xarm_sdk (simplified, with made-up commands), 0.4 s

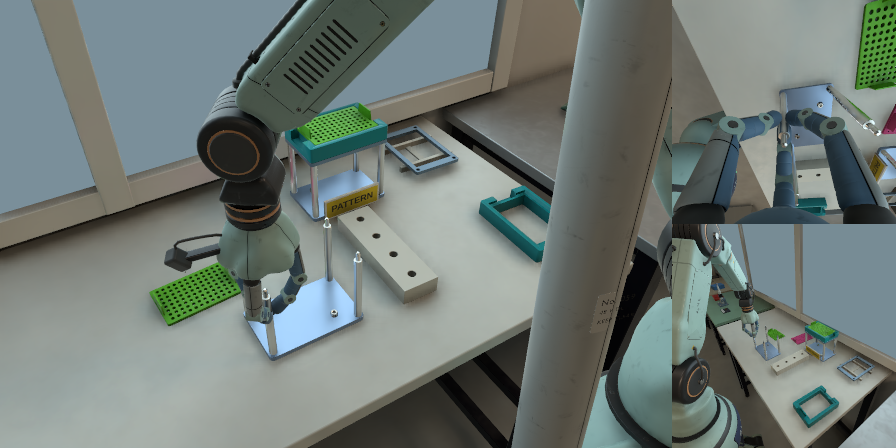R 208 403 98, 1 0 -100, 92 -38 1, 6, tips 0 -12 145, 10 5 145, -9 6 146. Base. Camera -291 432 634, 75 -18 -64, -25 -97 -2
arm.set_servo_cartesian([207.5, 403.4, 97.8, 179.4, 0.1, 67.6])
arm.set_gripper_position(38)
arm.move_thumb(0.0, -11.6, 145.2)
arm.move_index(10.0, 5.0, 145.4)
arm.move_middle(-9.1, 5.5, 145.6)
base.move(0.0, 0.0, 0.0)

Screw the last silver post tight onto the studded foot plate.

arm.set_servo_cartesian([206.8, 403.5, 99.5, 179.7, -0.2, 12.5])
arm.set_gripper_position(0)
arm.move_thumb(0.0, -3.0, 140.5)
arm.move_index(-3.4, 0.2, 138.1)
arm.move_middle(2.7, -3.4, 137.4)
